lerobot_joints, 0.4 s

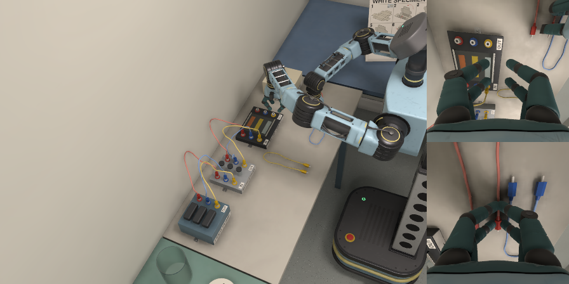R joints 64 34 -84 104 66 -89 -113, 424 -102 19, 0 -4 -100, -100 -5 1, 0, tips 19 -4 130, 19 5 132, -19 11 130, -19 -10 130. L joints 100 2 -112 55 -68 76 -127, 562 -2 133, 0 -5 -100, -100 -7 0, 26, tips 19 21 131, 19 -21 131, -19 -21 131, -19 21 131. Torso joints 683. Base. Camera 1 1263 1615, 38 -51 -77, -88 -45 -13
{"right_j1.pos": 64.3, "right_j2.pos": 34.0, "right_j3.pos": -84.0, "right_j4.pos": 103.9, "right_j5.pos": 66.4, "right_j6.pos": -89.2, "right_j7.pos": -113.4, "right_grip.pos": 0, "right_thumb_x.pos": 18.6, "right_thumb_y.pos": -3.5, "right_thumb_z.pos": 130.2, "right_index_x.pos": 18.6, "right_index_y.pos": 5.5, "right_index_z.pos": 131.5, "right_middle_x.pos": -18.6, "right_middle_y.pos": 10.9, "right_middle_z.pos": 130.0, "right_ring_x.pos": -18.6, "right_ring_y.pos": -10.3, "right_ring_z.pos": 129.7, "left_j1.pos": 99.7, "left_j2.pos": 2.0, "left_j3.pos": -111.9, "left_j4.pos": 55.4, "left_j5.pos": -67.8, "left_j6.pos": 76.0, "left_j7.pos": -126.9, "left_grip.pos": 23, "left_thumb_x.pos": 18.7, "left_thumb_y.pos": 20.7, "left_thumb_z.pos": 131.0, "left_index_x.pos": 18.6, "left_index_y.pos": -21.2, "left_index_z.pos": 130.6, "left_middle_x.pos": -18.6, "left_middle_y.pos": -20.6, "left_middle_z.pos": 131.0, "left_ring_x.pos": -18.6, "left_ring_y.pos": 20.9, "left_ring_z.pos": 130.9, "t1.pos": 683.2, "forward.pos": 0.0, "left.pos": 0.0, "turn_left.pos": 0.0}

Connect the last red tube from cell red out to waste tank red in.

{"right_j1.pos": 62.7, "right_j2.pos": 44.9, "right_j3.pos": -83.1, "right_j4.pos": 117.9, "right_j5.pos": 66.6, "right_j6.pos": -89.0, "right_j7.pos": -110.6, "right_grip.pos": 0, "right_thumb_x.pos": 18.6, "right_thumb_y.pos": 27.3, "right_thumb_z.pos": 107.4, "right_index_x.pos": 18.6, "right_index_y.pos": -38.6, "right_index_z.pos": 90.4, "right_middle_x.pos": -18.6, "right_middle_y.pos": -30.9, "right_middle_z.pos": 95.3, "right_ring_x.pos": -18.6, "right_ring_y.pos": 30.2, "right_ring_z.pos": 95.5, "left_j1.pos": 97.9, "left_j2.pos": -1.2, "left_j3.pos": -113.5, "left_j4.pos": 63.7, "left_j5.pos": -70.6, "left_j6.pos": 70.4, "left_j7.pos": -116.4, "left_grip.pos": 23, "left_thumb_x.pos": 18.8, "left_thumb_y.pos": 20.5, "left_thumb_z.pos": 131.0, "left_index_x.pos": 18.6, "left_index_y.pos": -21.3, "left_index_z.pos": 130.5, "left_middle_x.pos": -18.6, "left_middle_y.pos": -20.8, "left_middle_z.pos": 130.8, "left_ring_x.pos": -18.6, "left_ring_y.pos": 21.1, "left_ring_z.pos": 130.8, "t1.pos": 683.4, "forward.pos": 0.0, "left.pos": 0.1, "turn_left.pos": 0.0}
